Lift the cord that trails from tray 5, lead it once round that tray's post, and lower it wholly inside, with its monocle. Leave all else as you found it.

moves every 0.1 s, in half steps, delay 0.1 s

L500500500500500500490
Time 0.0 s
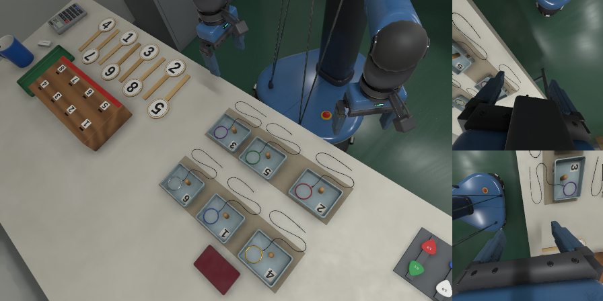C563 R470644375501600494439496421094e489611452 L544654323495600494600506507094e565619400

L488500503500494500500
L471502510502486500479
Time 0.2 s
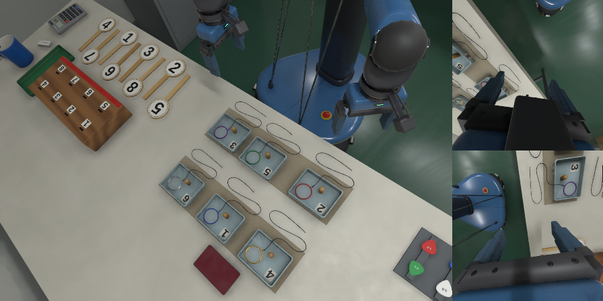C563 R470644375501600494439496421094e489611452 L544654323495600494600506508094e565619400

L451506517502478498500
L434510522504470498484
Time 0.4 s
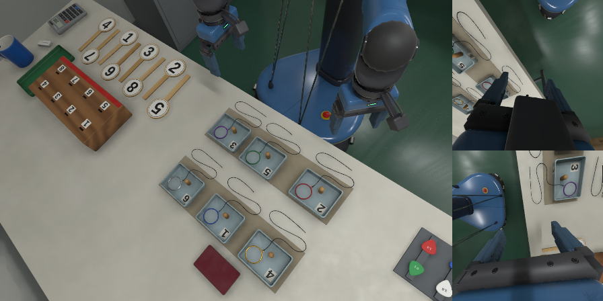C563 R470644375501600494439496421094e489611452 L540654324495600494599505514073e565619400

L426516523504466498500
L426520523504466500490
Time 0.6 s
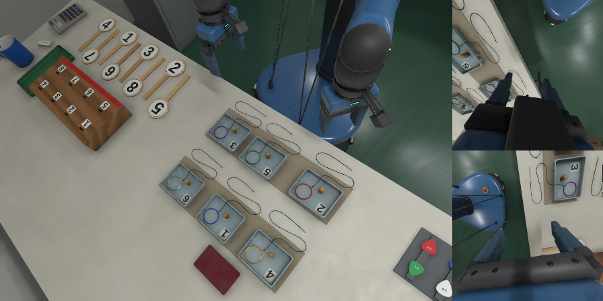C563 R470644375501600494439496421094e489611452 L532656327497600495596504527063e565619400

L428524523504466500500
L430530522504464500490
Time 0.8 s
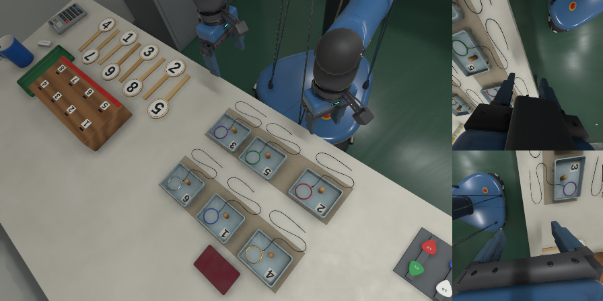C563 R470644375501600494439496421094e489611452 L524658329498600496592503539053e563619399

L432536522504464500500
L437544520504466498490
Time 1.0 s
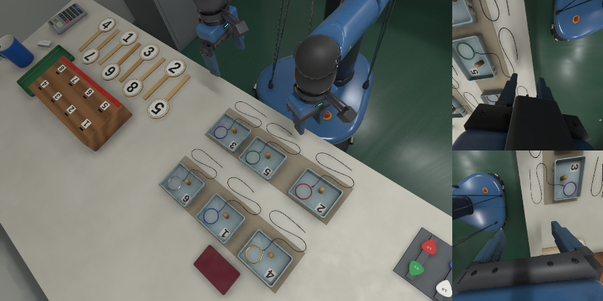C563 R470644375501600494439496421094e489611452 L516662332499600498586502552043e562619398

L453540515504472500500
L471528508502480500500
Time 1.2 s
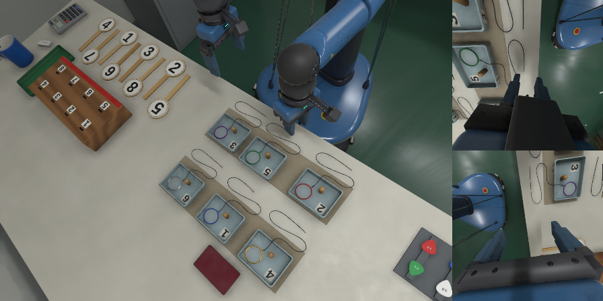C563 R470644375501600494439496421094e489611452 L509667334500600499579500562032e560619396

L488516503502490500500
L496506502
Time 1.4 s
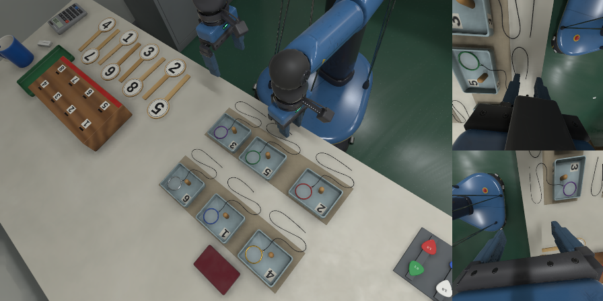C563 R470644375501600494439496421094e489611452 L507670334501600500574500567032e558618395

hold
hold
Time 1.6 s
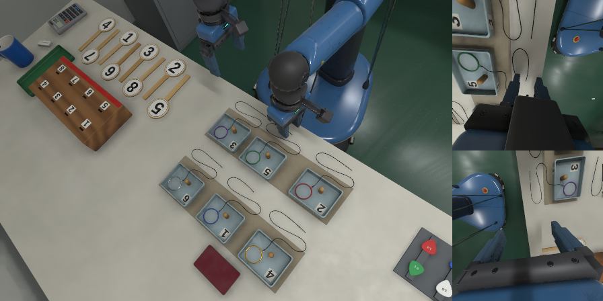C563 R470644375501600494439496421094e489611452 L506670334500600500574500567032e558618395

L502500500500500500484
L502504500
L502506500
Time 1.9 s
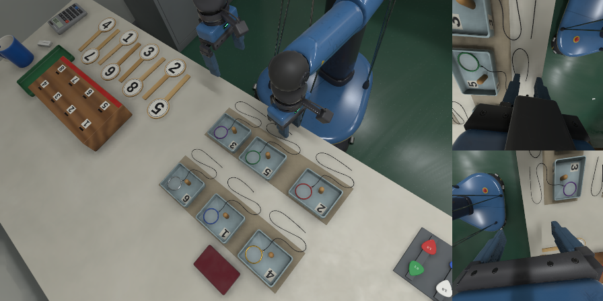C563 R470644375501600494439496421094e489611452 L507670334500600500574500567032e558618395

L502508500500502502500
L502508502
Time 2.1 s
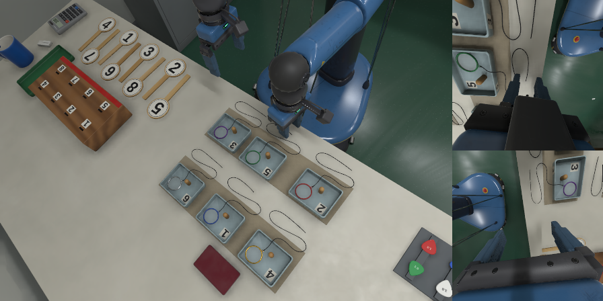C563 R470644375501600494439496421094e489611452 L507671334500600500574500567029e558618395

L500508502500502500500
L500508500
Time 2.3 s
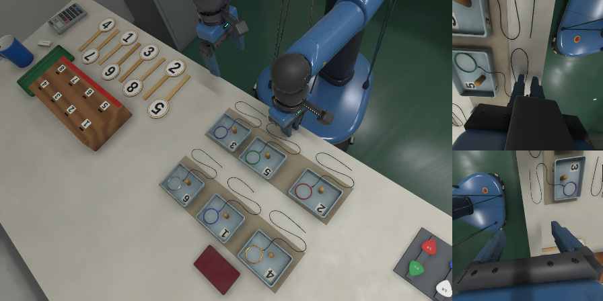C563 R470644375501600494439496421094e489611452 L507672334499600500575500567016e559618395

L500508500498502500500
L500508500
